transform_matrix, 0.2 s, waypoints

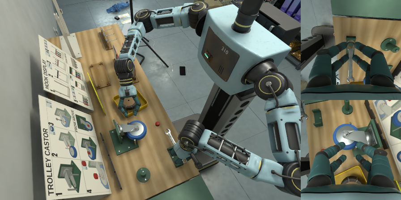R 504 -26 924, 14 64 -76, 98 -21 0, 24, tips 18 -20 131, 19 20 131, -19 20 131, -19 -19 131. L 371 253 912, 0 0 -100, 100 5 0, 13, tips 19 14 131, 19 -15 131, -19 -12 131, -19 11 130. Base. Camera 596 440 1672, -23 -54 -81, -93 38 1
right matrix: 0.163 0.977 0.136 0.504 0.739 -0.212 0.640 -0.026 0.654 -0.004 -0.756 0.924; gripper: 0.024; thumb: 0.018 -0.020 0.131; index: 0.019 0.020 0.131; middle: -0.019 0.020 0.131; ring: -0.019 -0.019 0.131
left matrix: -0.053 0.999 -0.004 0.371 0.999 0.053 0.003 0.253 0.003 -0.004 -1.000 0.912; gripper: 0.013; thumb: 0.019 0.014 0.131; index: 0.019 -0.015 0.131; middle: -0.019 -0.012 0.131; ring: -0.019 0.011 0.130
base: 0.000 0.000 0.000

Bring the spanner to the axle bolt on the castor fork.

right middle: -0.019 0.020 0.132
left matrix: -0.200 0.980 0.006 0.375 0.980 0.200 -0.003 0.234 -0.004 0.005 -1.000 0.911; gripper: 0.000; thumb: 0.019 0.004 0.127; index: 0.019 0.001 0.124; middle: -0.019 0.003 0.124; ring: -0.019 -0.004 0.124
